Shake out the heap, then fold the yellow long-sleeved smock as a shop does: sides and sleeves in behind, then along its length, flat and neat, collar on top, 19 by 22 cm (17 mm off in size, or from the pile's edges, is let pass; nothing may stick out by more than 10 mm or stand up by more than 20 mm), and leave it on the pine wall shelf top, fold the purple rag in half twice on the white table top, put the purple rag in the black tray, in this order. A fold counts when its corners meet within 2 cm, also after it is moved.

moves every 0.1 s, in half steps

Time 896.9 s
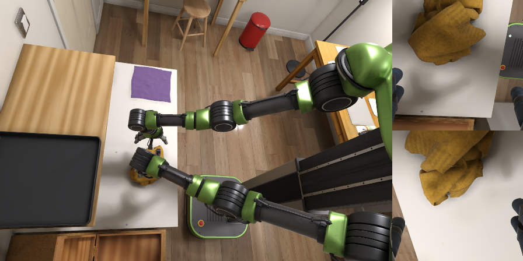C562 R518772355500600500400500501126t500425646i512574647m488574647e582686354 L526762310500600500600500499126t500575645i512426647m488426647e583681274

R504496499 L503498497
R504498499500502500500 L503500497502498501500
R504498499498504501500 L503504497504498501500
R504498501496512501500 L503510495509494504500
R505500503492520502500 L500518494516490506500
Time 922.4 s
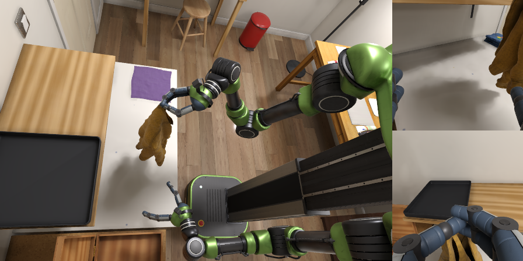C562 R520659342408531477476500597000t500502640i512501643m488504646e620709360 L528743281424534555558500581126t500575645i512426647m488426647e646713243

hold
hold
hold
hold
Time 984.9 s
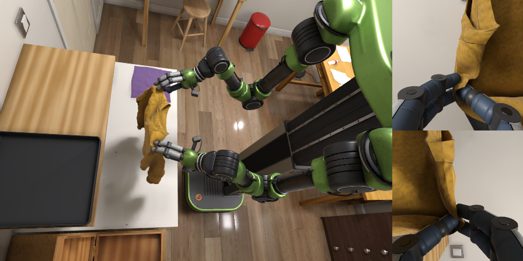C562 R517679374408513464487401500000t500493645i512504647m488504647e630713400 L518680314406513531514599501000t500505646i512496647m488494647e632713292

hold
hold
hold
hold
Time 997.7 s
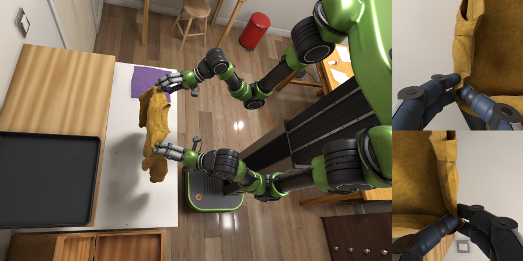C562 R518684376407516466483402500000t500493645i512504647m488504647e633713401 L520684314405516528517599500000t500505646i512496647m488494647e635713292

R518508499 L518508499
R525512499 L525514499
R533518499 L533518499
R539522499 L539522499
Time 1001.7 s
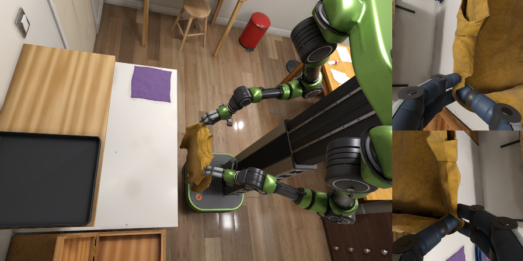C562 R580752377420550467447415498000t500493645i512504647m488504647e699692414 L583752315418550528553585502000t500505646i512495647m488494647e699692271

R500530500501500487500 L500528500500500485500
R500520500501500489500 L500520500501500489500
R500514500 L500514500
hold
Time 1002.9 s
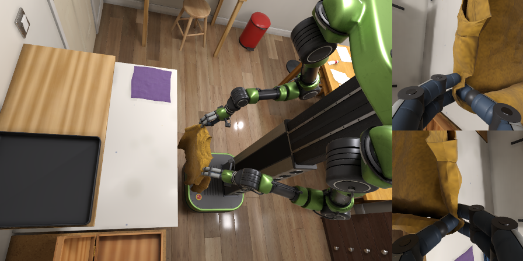C562 R580756377423555467443418498000t500493645i512504647m488504647e696694413 L582756315421555528558582502000t500505646i512495647m488494647e697695275

R498500501
L498500501
hold
hold
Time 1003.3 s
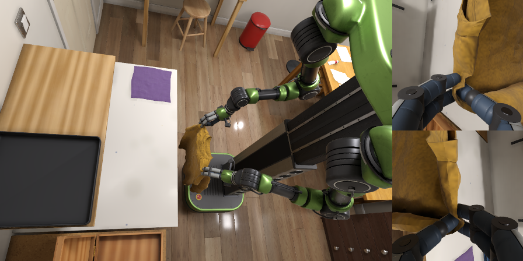C562 R580756378423555467443418498000t500493645i512504647m488504647e696694413 L582756315421555528558582502000t500505646i512495647m488494647e697695275

hold
hold
hold
hold
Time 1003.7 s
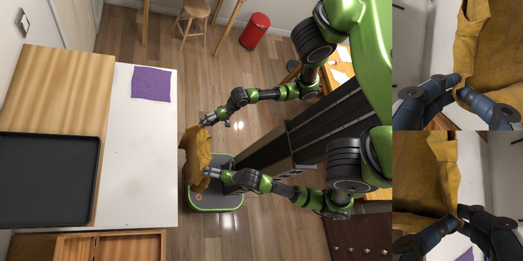C562 R580756378423555467443418498000t500493645i512504647m488504647e696694413 L582756315421555528558582502000t500505646i512495647m488494647e697695275

hold
hold
hold
hold
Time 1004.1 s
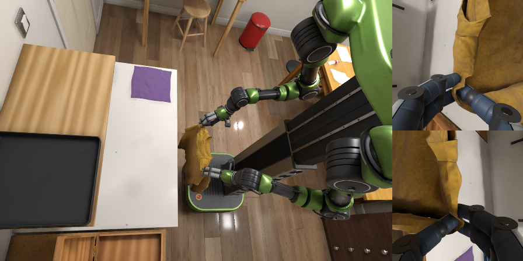C562 R580756378423555467443418498000t500493645i512504647m488504647e696694413 L582756315421555528558582502000t500505646i512495647m488494647e697695275

hold
hold
hold
hold
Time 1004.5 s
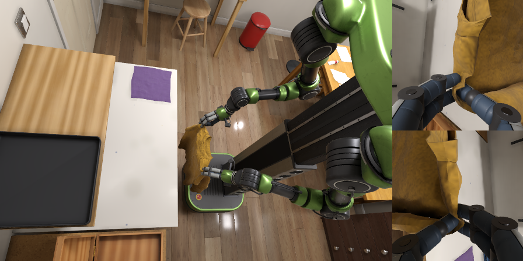C562 R580756378423555467443418498000t500493645i512504647m488504647e696694413 L582756315421555528558582502000t500505646i512495647m488494647e697695275

hold
hold
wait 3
R498500501
R498508501e499508496 L500508500e502508499
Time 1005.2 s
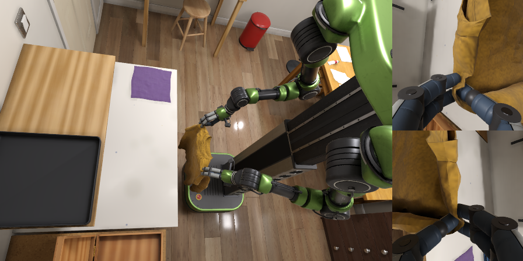C562 R580756378423555467443418498000t500493645i512504647m488504647e696694413 L582756315421555528558582502000t500505646i512495647m488494647e697695275

R498520501e501522496 L500520500e502520499
R500536500e501538498 L500538500e502536499
R500552500e499548498 L500552500e500548500
R500566500e499554498 L500566500e498554501
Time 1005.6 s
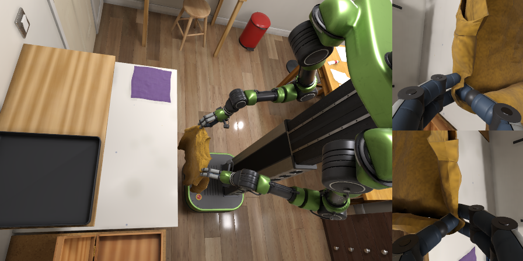C562 R580761378423555467442418498000t500493645i512504647m488504647e696699412 L582761315421555528558582502000t500505646i512495647m488494647e697700275

R500564500e499556498 L498564501e498554501
R500558500e499554498 L498558501e500554500
R500554500e499554498 L498552501e500552500
R500550500e500552500 L500550500e502552499
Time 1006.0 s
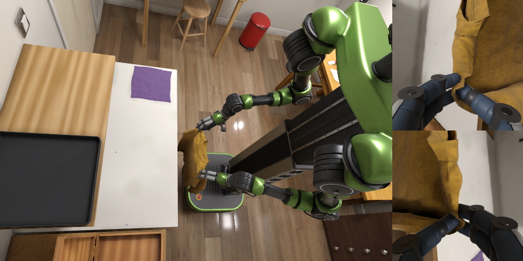C562 R580771378423555467443418498000t500493645i512504647m488504647e695708412 L582771315421555528558582502000t500505646i512495647m488494647e697709275

R500550500e500552500 L499550498e502552499
R500552500e499554498 L499552498e502552499
R500552500e501554498 L500552500e502552499
R500552500e501554498 L500552500e502554499
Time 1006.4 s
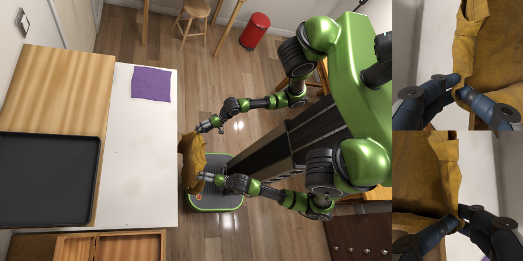C562 R580780378423555467443418498000t500493645i512504647m488504647e695717412 L582780315421555528558582502000t500505646i512495647m488494647e697717275

R500552500e499554498 L500554500e502554499
R500552500e499554498 L500552500e502554499
R500546500e502554499 L500546500e502552499
R500534500e502546499 L500532500e504544499
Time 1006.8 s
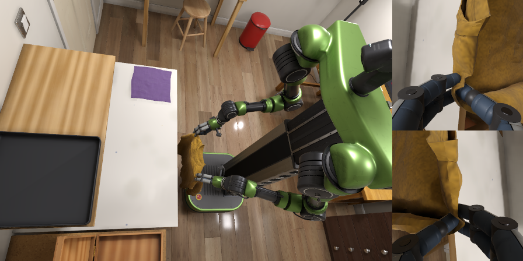C562 R580788378423555467443418498000t500493645i512504647m488504647e695726412 L582788315421555528558582502000t500505646i512495647m488494647e697726275

L500518500
hold
hold
hold
hold
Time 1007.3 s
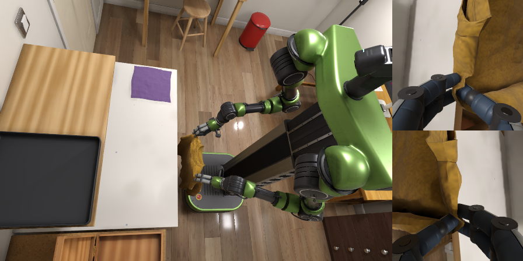C562 R580790378423555467443418498000t500493645i512504647m488504647e696729413 L582791315421555528558582502000t500505646i512495647m488494647e697730275

hold
B501501500
B511501500
B526500500
B540500500
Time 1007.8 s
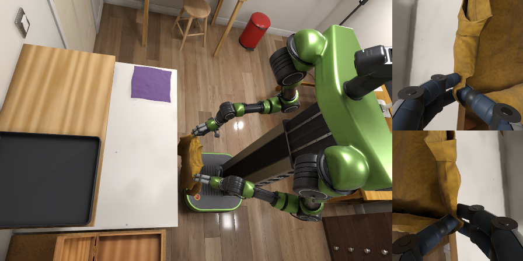C562 R577790377423554467443418498000t500493645i512504647m488504647e691729412 L579790315421554528557582502000t500505646i512495647m488494647e692730274

B548500500
B547500500
B538500500
B522500500
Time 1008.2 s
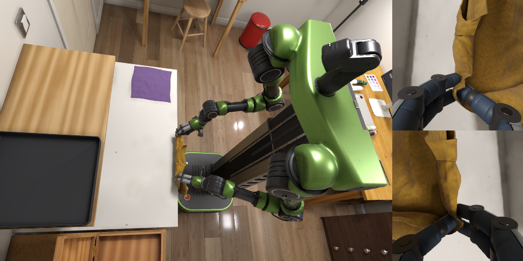C562 R554791377424556467442419498000t500493645i512504647m488504647e671729412 L556791314422556528558581502000t500505646i512495647m488494647e672730274

hold
hold
hold
hold
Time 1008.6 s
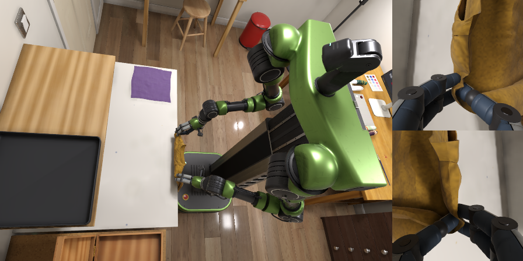C562 R556790377423554467443418498000t500493645i512504647m488504647e670729412 L558790314421555528557582502000t500505646i512495647m488494647e671729273

hold
hold
hold
hold
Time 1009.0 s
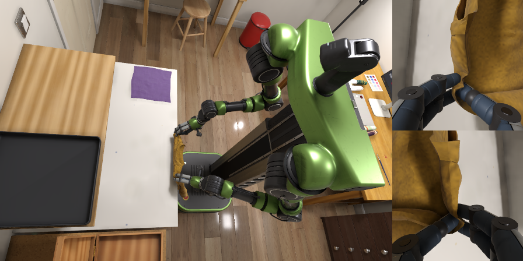C562 R554791377423555467442418498000t500493645i512504647m488504647e669729412 L556791314421555528558581502000t500505646i512495647m488494647e671730274

hold
hold
hold
hold
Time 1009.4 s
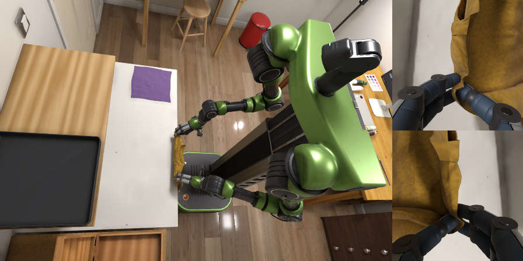C562 R554790377423555467443418498000t500493645i512504647m488504647e670729412 L556791314421555528558582502000t500505646i512495647m488494647e671730274

hold
hold
hold
hold
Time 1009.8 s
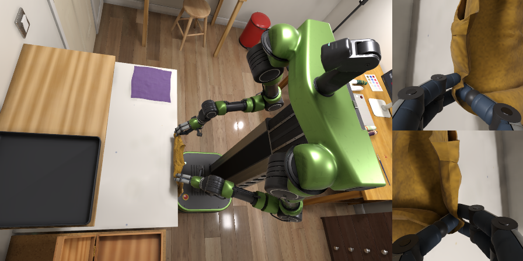C562 R554790377423555467443418498000t500493645i512504647m488504647e670729412 L556791314421555528558582502000t500505646i512495647m488494647e671730274

hold
hold
hold
R496500501 L498500501
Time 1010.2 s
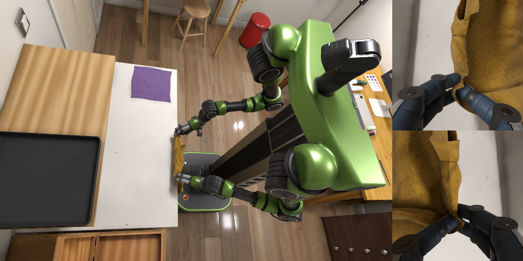C562 R554790377423555467443418498000t500493645i512504647m488504647e670729412 L556791314421555528558582502000t500505646i512495647m488494647e671730274

R494502500499500498500 L494502500499500498500
R487504499501500496500 L487504499501500496500
R479506500500500494500 L479504498500500494500
R471508500500500492500 L470506498500500492500
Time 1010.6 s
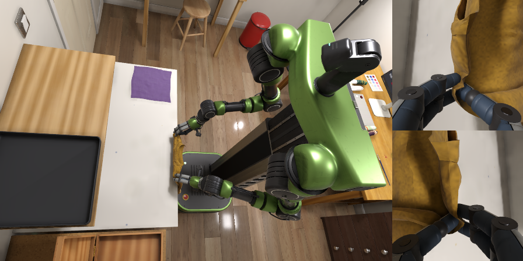C562 R552791376424556467441419498000t500493645i512504647m488504647e667731411 L555791314422556528559581502000t500505646i512495647m488494647e669731276

R463510500499500490500 L462510498499500490500
R456510498501500489500 L454512498501500489500
R449512497501500487500 L450512499501500487500
R448512498501500487500 L448512498501500487500
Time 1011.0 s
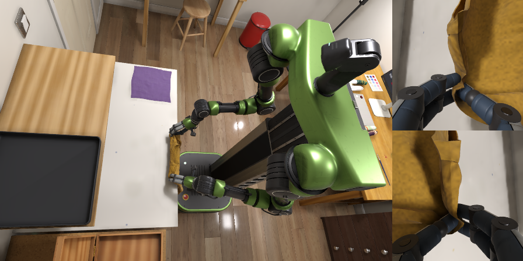C562 R546793376428561467436423498000t500493645i512504647m488504647e660736407 L548793314426561528564577502000t500505646i512495647m488494647e662736281

R448512498500500485500 L448510498500500485500
R448510498500500485500 L448510498501500487500
R448510498500500485500 L448508498501500487500
R448508498501500487500 L448508498501500487500
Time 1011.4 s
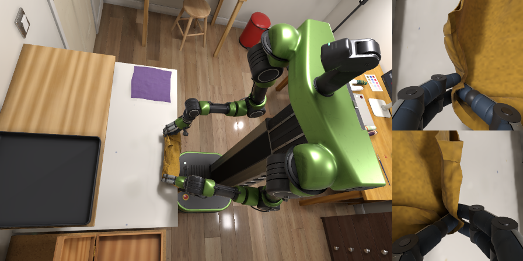C562 R537795376433566467430428498000t500493645i512504647m488504647e648742405 L540795314431566529569572502000t500505646i512495647m488494647e651742285

R448506498501500487500 L448506498501500487500
R448506498501500487500 L448508498499500488500
R448506500499500490500 L448506498499500490500
R448506500500500492500 L448506498500500492500
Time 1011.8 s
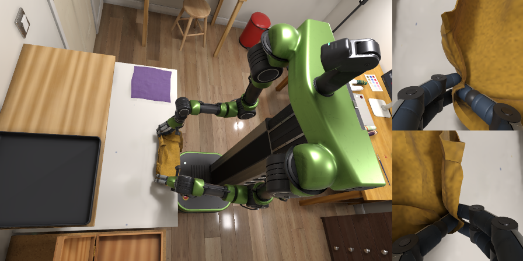C562 R529796376438571467426433498000t500493645i512504647m488504647e636746403 L531796314435571529574567502000t500505646i512495647m488494647e640745288

R448506500500500494500 L447504496500500492500
R448504498500500494500 L448504498500500494500
R448504498500500494500 L448504498500500494500
R448504498500500494500 L448504498500500494500
